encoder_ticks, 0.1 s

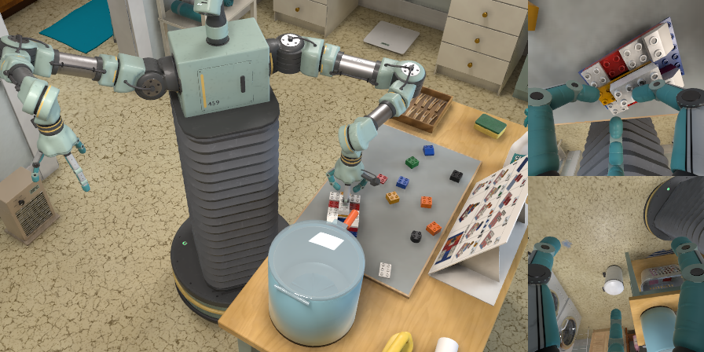R joints 7 114 8 109 -102 118 71, 320 -477 340, 0 0 -100, 0 100 0, 142, tips 0 -82 147, 71 41 147, -71 41 147. L joints 84 62 -95 124 -129 100 6, 395 293 80, 0 0 -100, 90 -43 0, 44, tips 0 30 133, 26 -15 132, -26 -15 132. Torso joints 403. Base. Camera 1474 -262 1426, -66 18 -73, 28 96 -1
2129,3349,2138,3283,892,3391,2850,142,0,-82,147,71,41,147,-71,41,147,3002,2749,973,3454,581,3188,2118,44,0,30,133,26,-15,132,-26,-15,132,403,0,0,2048

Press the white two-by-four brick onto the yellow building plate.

2131,3349,2137,3285,892,3391,2851,142,0,-82,147,71,41,147,-71,41,147,2974,2742,967,3443,565,3164,2129,44,0,30,132,26,-15,132,-26,-15,132,403,0,0,2048
